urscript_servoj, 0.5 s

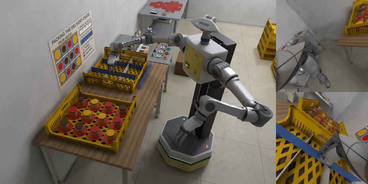R joints 21 70 -19 91 98 -61 -43, 603 -499 856, 3 3 -100, 64 77 4, 0, tips 17 42 134, 26 57 136, 7 57 135, -11 47 60. L joints -5 80 15 127 62 -77 44, 506 522 1031, 0 0 -100, -99 -17 0, 104, tips 9 10 133, 25 -112 135, 6 -113 135, -11 -113 131. Torso joints 706. Base. Camera 1105 1173 2032, -32 -71 -63, -92 40 2
servoj([0.3709, 1.2191, -0.3295, 1.5805, 1.7052, -1.0701, -0.7565]) # right
rq_move(255) # right
set_thumb([0.017, 0.042, 0.134]) # right
set_index([0.026, 0.057, 0.136]) # right
set_middle([0.007, 0.057, 0.135]) # right
set_ring([-0.011, 0.047, 0.060]) # right
servoj([-0.0959, 1.3897, 0.2622, 2.2251, 1.0867, -1.3362, 0.7596]) # left
rq_move(0) # left
set_thumb([0.009, 0.010, 0.133]) # left
set_index([0.025, -0.112, 0.135]) # left
set_middle([0.006, -0.113, 0.135]) # left
set_ring([-0.011, -0.113, 0.131]) # left
set_torso([0.706])
set_base([0.000, 0.000, 0.0000])

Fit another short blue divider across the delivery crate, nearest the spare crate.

servoj([0.3558, 1.1575, -0.3594, 1.5237, 1.6697, -1.0335, -0.8126]) # right
set_thumb([0.015, 0.058, 0.128]) # right
set_index([0.023, 0.047, 0.132]) # right
set_middle([0.006, 0.050, 0.131]) # right
servoj([-0.0963, 1.3900, 0.2634, 2.2253, 1.0878, -1.3366, 0.7595]) # left
set_base([0.000, 0.000, 0.0002])
